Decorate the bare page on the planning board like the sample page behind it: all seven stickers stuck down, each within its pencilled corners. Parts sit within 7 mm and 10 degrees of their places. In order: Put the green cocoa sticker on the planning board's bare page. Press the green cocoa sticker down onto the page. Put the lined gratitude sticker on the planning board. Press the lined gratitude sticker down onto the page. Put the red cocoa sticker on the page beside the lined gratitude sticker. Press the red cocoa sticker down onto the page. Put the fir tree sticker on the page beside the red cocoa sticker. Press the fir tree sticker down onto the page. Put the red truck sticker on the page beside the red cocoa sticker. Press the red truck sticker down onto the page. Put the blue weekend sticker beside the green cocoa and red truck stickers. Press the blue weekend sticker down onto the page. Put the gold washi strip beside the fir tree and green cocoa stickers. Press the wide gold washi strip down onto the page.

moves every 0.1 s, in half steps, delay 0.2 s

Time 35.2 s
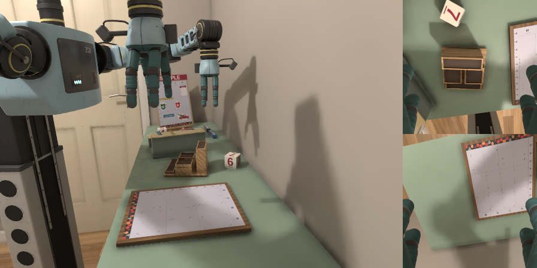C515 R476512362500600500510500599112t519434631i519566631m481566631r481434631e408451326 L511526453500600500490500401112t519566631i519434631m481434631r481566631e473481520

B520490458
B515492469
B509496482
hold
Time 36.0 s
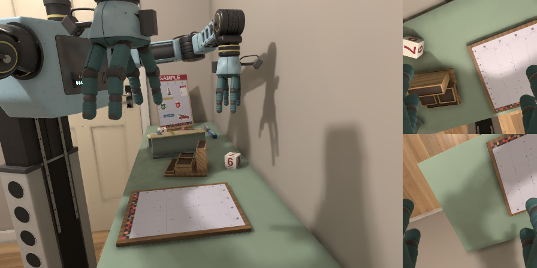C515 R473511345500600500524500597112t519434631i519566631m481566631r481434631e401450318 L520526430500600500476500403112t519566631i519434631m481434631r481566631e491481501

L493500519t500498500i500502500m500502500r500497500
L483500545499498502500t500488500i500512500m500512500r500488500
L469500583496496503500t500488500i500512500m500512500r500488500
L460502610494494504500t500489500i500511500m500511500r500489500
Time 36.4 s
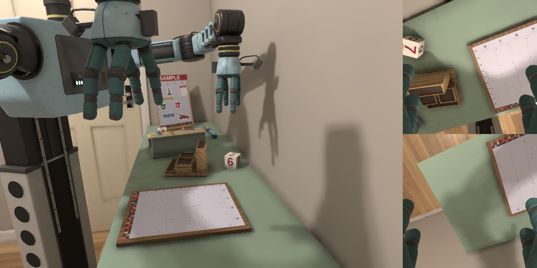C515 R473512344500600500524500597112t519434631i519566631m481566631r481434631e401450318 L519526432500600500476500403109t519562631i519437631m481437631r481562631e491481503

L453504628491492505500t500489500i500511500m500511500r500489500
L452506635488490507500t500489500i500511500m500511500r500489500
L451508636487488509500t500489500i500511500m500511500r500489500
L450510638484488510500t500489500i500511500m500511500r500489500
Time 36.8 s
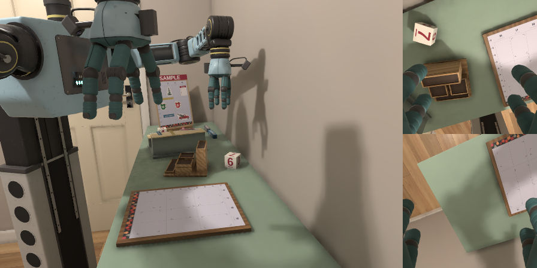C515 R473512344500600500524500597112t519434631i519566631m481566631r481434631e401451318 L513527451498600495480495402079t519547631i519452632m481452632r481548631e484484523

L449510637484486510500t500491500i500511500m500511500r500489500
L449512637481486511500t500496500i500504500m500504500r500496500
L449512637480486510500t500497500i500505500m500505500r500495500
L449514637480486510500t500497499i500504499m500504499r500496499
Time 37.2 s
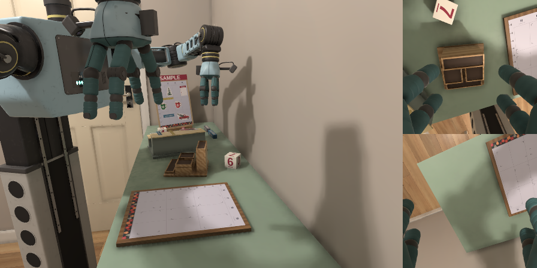C515 R473512344500600500524500597112t519434631i519566631m481566631r481434631e401451318 L505529473494599485488484402057t519536631i519463632m481463632r481537631e466487544

L449516637478486509500t500490499i500514498m500514498r500486498
L449518636478486509500t500496499i500505499m500505499r500495499
L451520636476486508500t500502500i500499500m500499500r500502500e357498533
L449522636476486508500e366502519
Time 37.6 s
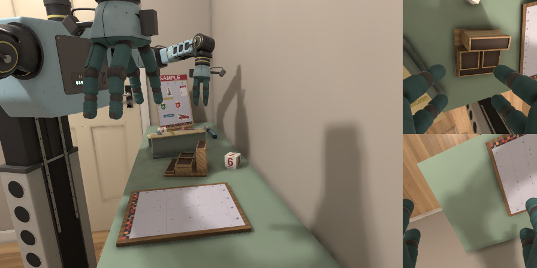C515 R473512344500600500524500597112t519434631i519566631m481566631r481434631e401450318 L497531495491595472497471404041t519529631i519471630m481471630r481528630e441486556

L449524636474486507500
L450526634472486507500
L450528634473486505500
L450530634473486505500i500499500m500499500
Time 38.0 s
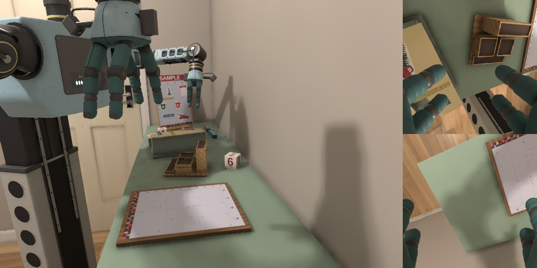C515 R473512344500600500524500597112t519434631i519566631m481566631r481434631e401450318 L489535517490590457506457410051t519534631i519467631m481467631r481534631e420487559

L450534634476486504500e452508494
L451536632476486504500
L450540629476488504500
L451544627477488502500
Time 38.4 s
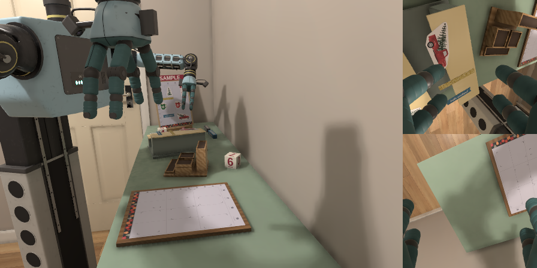C515 R473512344500600500524500597112t519434631i519566631m481566631r481434631e401450318 L482540538492582443514444418051t519534631i519466631m481466631r481534631e411487557

L452552626479488501500
L454558622479490501500
L457570610481490502500
L464580596484492501500e582532505
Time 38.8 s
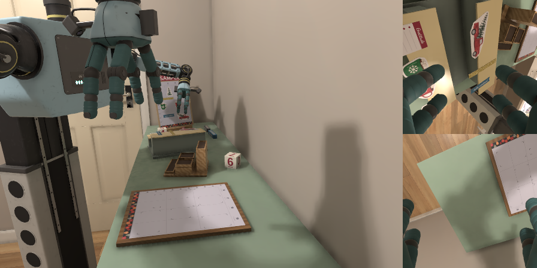C515 R473512345500600500524500597112t519434631i519566631m481566631r481434631e401450318 L474548559496572431520433429051t519534631i519466631m481466631r481534631e413489558

L475576566489494499500
L486562538494496499500
L495538515
L498518504502500501500
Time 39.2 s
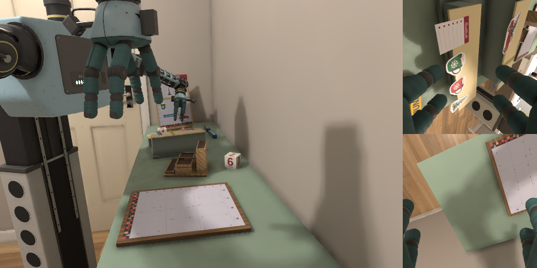C515 R473511345500600500524500597112t519434631i519566631m481566631r481434631e401450318 L469560571499565424523426436051t519534631i519466631m481466631r481534631e425494558

hold
hold
hold
hold
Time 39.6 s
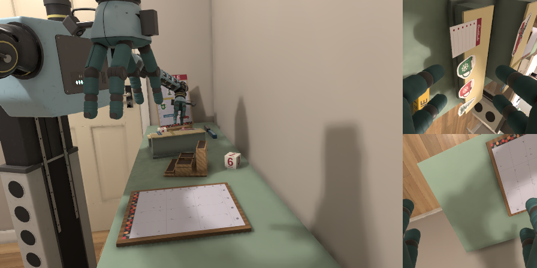C515 R473512345500600500524500597112t519434631i519566631m481566631r481434631e401450318 L469563572499566425523427436051t519534631i519466631m481466631r481534631e428494558

hold
L496498498
hold
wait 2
L485518486t500495500i500505500m500505500r500495500
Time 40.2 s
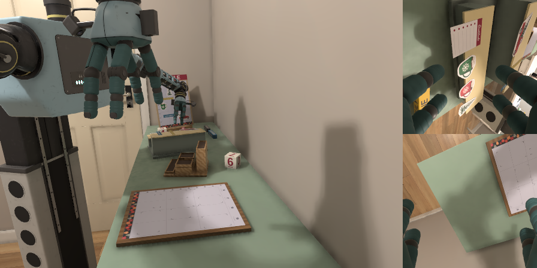C515 R473512345500600500524500597112t519434631i519566631m481566631r481434631e401450318 L469563572499566425523427436051t519534631i519466631m481466631r481534631e428494558

L475538474
L466550465t500495500
L468550465t500495500i500505500m500505500r500495500
L475542465t500496500i500505500m500505500r500495500
L481534466t500495500
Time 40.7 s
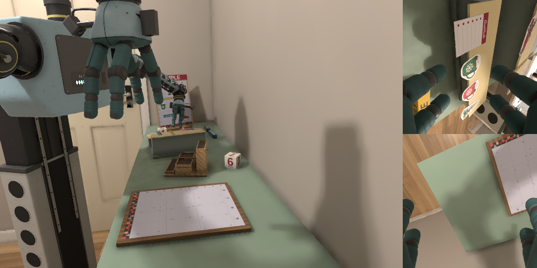C515 R473512345500600500524500597112t519434631i519566631m481566631r481434631e401450318 L466569568499566425523427436042t519529631i519471631m481471631r481530631e423495558

L490522471t500496500i500505500m500505500r500495500
L494514475t500496500i500505500m500505500r500495500
L497506483t500496500
L499502488t500496500i500504500m500504500r500495500
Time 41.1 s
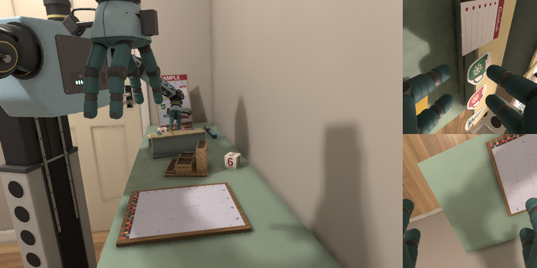C515 R473512345500600500524500597112t519434631i519566631m481566631r481434631e401450318 L463575563499566425523427436031t519523631i519476631m481476631r481525631e420495558

Lt500496500i500504500m500504500r500496500
Lt500496500i500504500m500504500r500496500
Lt500496500i500504500m500504500r500496500
L498496499t500496500i500504500m500504500r500496500
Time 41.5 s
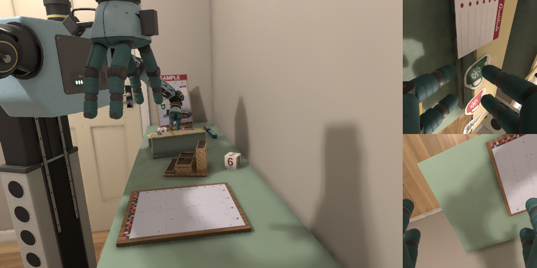C515 R473512345500600500524500597112t519434631i519566631m481566631r481434631e401450318 L463575561499566425523427436022t519518631i519481631m481481631r481519631e419495558

L498494499t500496500i500504500m500504500r500496500
L498492499t500496500i500504500m500504500r500496500
L496492498t500496500i500504500m500504500r500496500
Lt500496500i500504500m500504500r500496500
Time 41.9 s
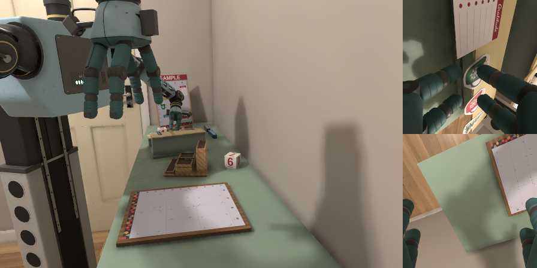C515 R473512345500600500524500597112t519434631i519566631m481566631r481434631e401450318 L463575561499566425523427436012t519514631i519485631m481485631r481515631e419495558

Lt500496500i500499500m500499500r500496500
Lt500496500r500496500
Lt500496500i500498500m500498500r500496500
Lt500499500i500501500m500501500r500499500
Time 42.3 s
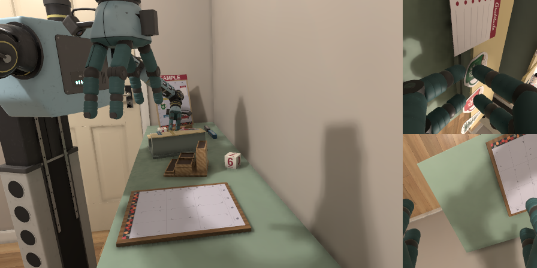C515 R473512345500600500524500597112t519434631i519566631m481566631r481434631e401450318 L463574561499566425523427436005t519509631i519488631m481488631r481511631e419495558

Lt500497499i500508498m500508498r500495498
Lt500498500i500504500m500504500r500496500
Li500504500m500504500
Lt500501500i500503501m500503501
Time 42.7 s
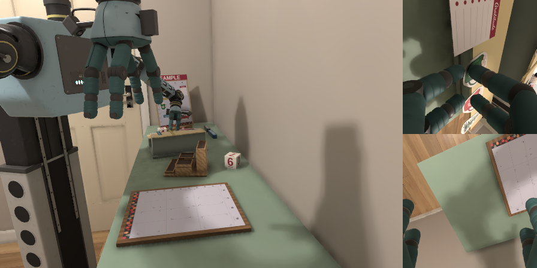C515 R473512345500600500524500597112t519434631i519566631m481566631r481434631e401450318 L463574561499566425523427436000t519506631i519490630m481490630r481507630e419495558

L499498497t500501500i500499500
Lm500505500
Lt500496499i500504499m500504498r500495498
Lt500492497i500511496m500510495r500489495
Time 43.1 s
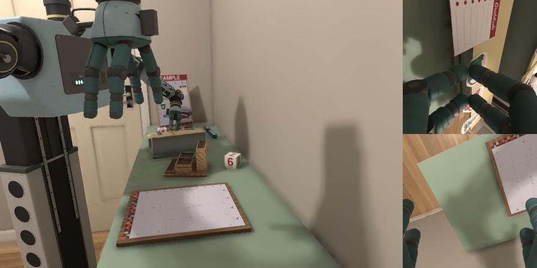C515 R473511345500600500524500597112t519434631i519566631m481566631r481434631e401450318 L463574561499566425523427436000t519507631i519491631m481492631r481506631e419495558

Lt500489495i500517493m500515492r500483491
Lm500515492
Lt500489495
hold
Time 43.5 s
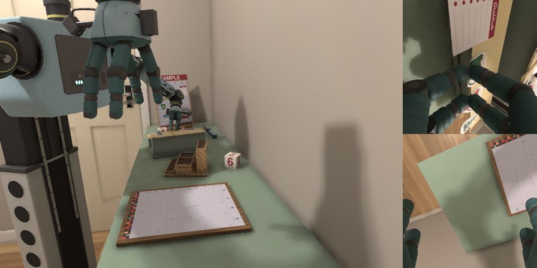C515 R473512345500600500524500597112t519434631i519566631m481566631r481434631e401450318 L463574561499566425523427436000t519505631i519492630m481493631r481504631e419495558

hold
Lt500490495
L498494499
L497482501
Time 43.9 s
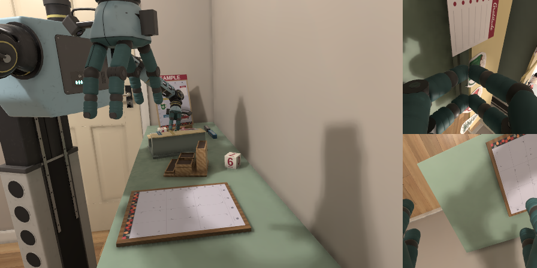C515 R473512345500600500524500597112t519434631i519566631m481566631r481434631e401450318 L463574561499566425523427436000t519504631i519493630m481493631r481504631e419495558

L501464498
L506442496502498501500e470486499
L518422486506496501500
L537408469510490503500t500492496i500517491
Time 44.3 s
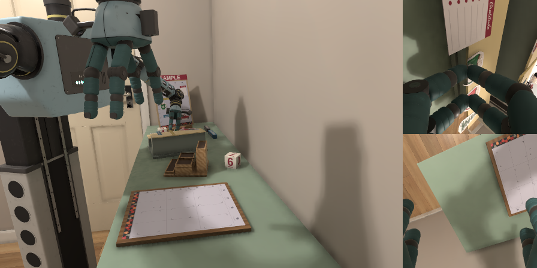C515 R473512345500600500524500597112t519434631i519566631m481566631r481434631e401450318 L464571561499566425523427436000t519503630i519492631m481493631r481504631e416493558

L557402452513484504500
L573402438516480508500
L582410427518476509500
L586418420518474509500e492480498
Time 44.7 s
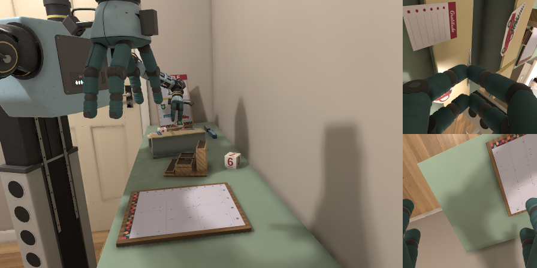C515 R473511345500600500524500597112t519434631i519566631m481566631r481434631e401450318 L470557556502570429528432433000t519503630i519492631m481493631r481504631e409487557

L588426411515474510500
L586434406515472510500
L585442399514472509500
L581448393514470509500
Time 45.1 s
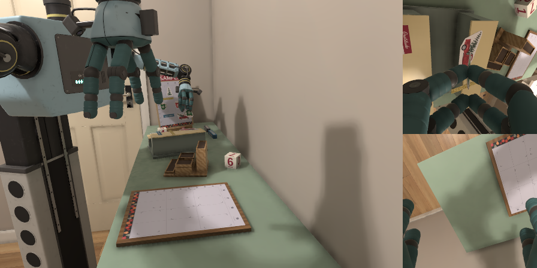C515 R473511345500600500524500597112t519434631i519566631m481566631r481434631e402449318 L485544543507578438541441431000t519503630i519492631m481493631r481504631e410484557

L579454389514470509500
L575462383511468510500e562500506
L569470378511468510500
L562478372509466509500
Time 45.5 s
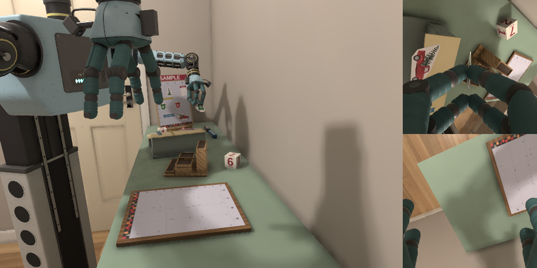C515 R473512345500600500524500597112t519434631i519566631m481566631r481434631e402450318 L498536526511584446556450434000t519503630i519492631m481493631r481504631e417482558

L557484370507466508500
L550492366505466507500
L540502364505466507500
L530510361504466506500
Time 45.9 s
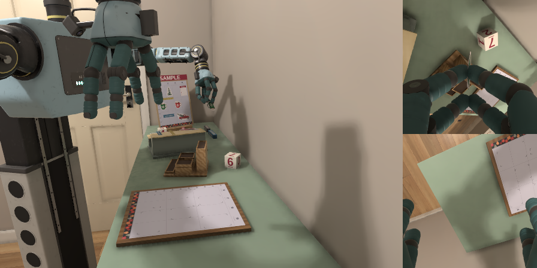C515 R473512344500600500524500597112t519434631i519566631m481566631r481434631e401451318 L509532506516587454570457443000t519503630i519492631m481493631r481504631e431483558

L522518359504466506500
L513526359502466505500
L503534361502466505500
L493542363501466503500e602532450
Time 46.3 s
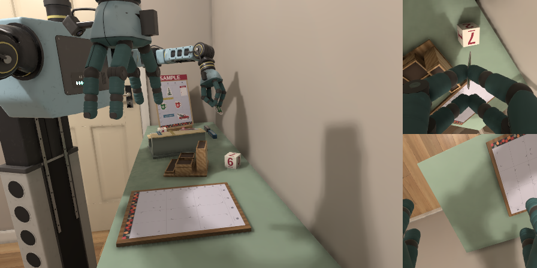C515 R473512344500600500524500597112t519434631i519566631m481566631r481434631e401451318 L515534484520590460582462456000t519503630i519492631m481493631r481504631e448488554

L485548366501466503500t500493497i500517491
L476554371499466502500
L470560374499466502500
L461566379500468500500
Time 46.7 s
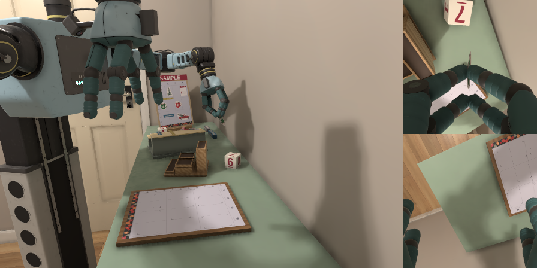C515 R473512344500600500524500597112t519434631i519566631m481566631r481434631e401450318 L514541462525591465589465472000t519504630i519492631m481493631r481504631e464494545

L455570382500470500500
L449574386500470500500
L444578391500472500500
L441580398500472500500
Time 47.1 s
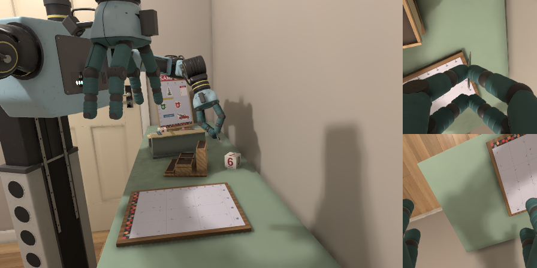C515 R473512344500600500524500597112t519434631i519566631m481566631r481434631e401450318 L509552442530591471593466489000t519504630i519492631m481493631r481504631e477502531

L437582405500474500500e532564389
L434584412500478500500e519564393
L434578426500482500500e509556404
L442564445498486499500
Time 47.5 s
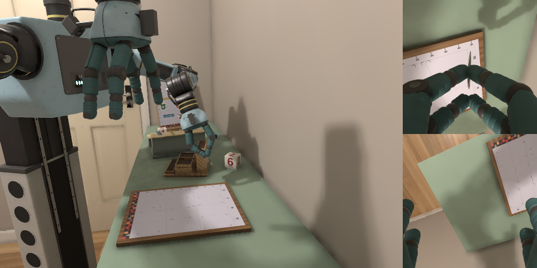C515 R473512344500600500524500597112t519434631i519566631m481566631r481434631e401450318 L500565425534591476594466504000t519504630i519492631m481493631r481504631e484513512

L457544466498490499500
L474526485
hold
hold
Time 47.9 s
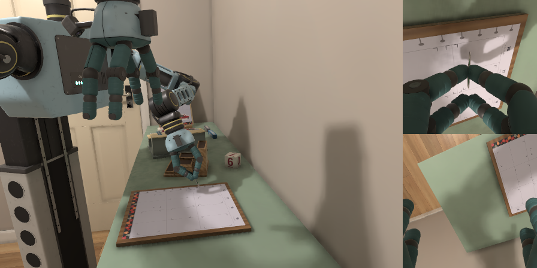C515 R473512344500600500524500597112t519434631i519566631m481566631r481434631e401450318 L491575415536591478593466511000t519504630i519492631m481493631r481504631e483520502

hold
hold
hold
hold
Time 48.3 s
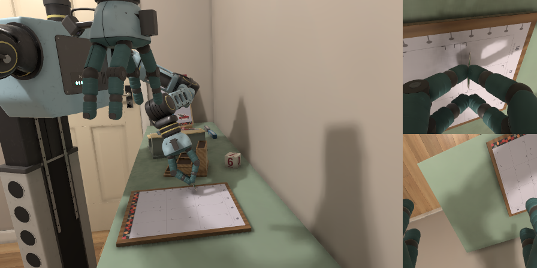C515 R473512344500600500524500597112t519434631i519566631m481566631r481434631e401450318 L490576415536591478593466512000t519504630i519492631m481493631r481504631e483520502

L500500504
Li500518490
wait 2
L495500502500504500500
L490500502500508500500
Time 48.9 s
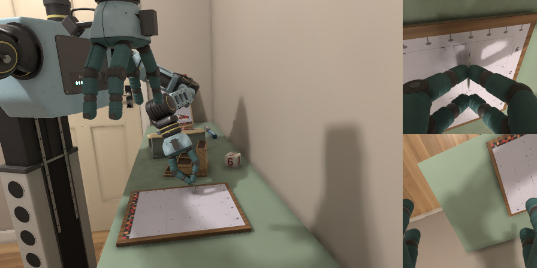C515 R473512344500600500524500597112t519434631i519566631m481566631r481434631e401450318 L490576415536591478593466512000t519504630i519493631m481493631r481504631e483520503

L478504500500508500500
L468508498500506500500
L460512496499504506500
L459512493499502515500
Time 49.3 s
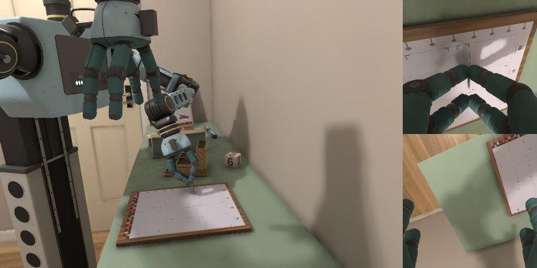C515 R473512344500600500524500597112t519434631i519566631m481566631r481434631e401450318 L488577415535591477594466508000t519504630i519493631m481493631r481504631e483521503

L464514496498502528500
L472516498498500537500
L482516500496500536500
L488514501498500532500
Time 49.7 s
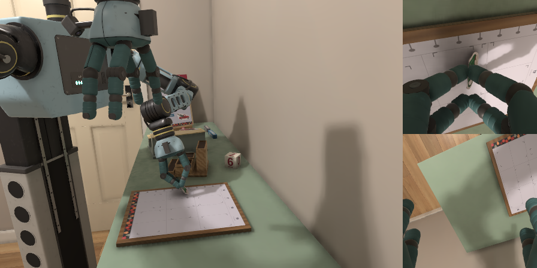C515 R473512344500600500524500597112t519434631i519566631m481566631r481434631e401450318 L481580414523594476597478507000t519504630i519493631m481493631r481504631e482523502

L493514501498500532500
L495514502498500537500
L499516502497500538500
L504514502495500538500
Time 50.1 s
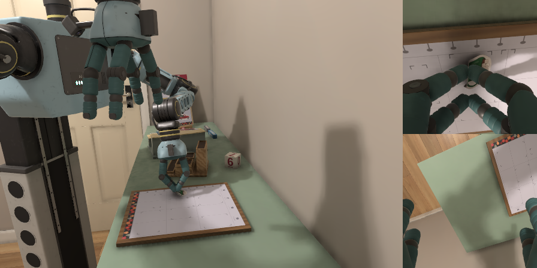C515 R473512344500600500524500597112t519434631i519566631m481566631r481434631e401450318 L480582414505597475600497508000t519504630i519493631m481493631r481504631e481523504

L505512503495500533500
L504510502496500527500
L501508503498500517500
Lt500495498i500519489
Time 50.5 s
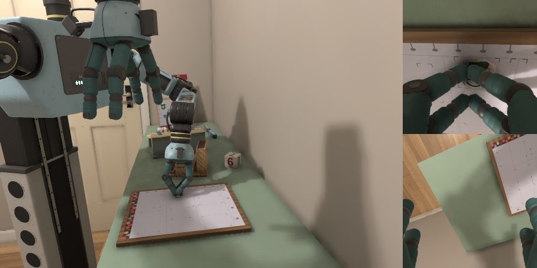C515 R473512344500600500524500597112t519434631i519566631m481566631r481434631e401450318 L480584414485595473598517507000t519503630i519492631m481493631r481504631e481524505

hold
hold
hold
Lt500499500i500497500m500499500r500499500
Lt500500501m500499500r500499500
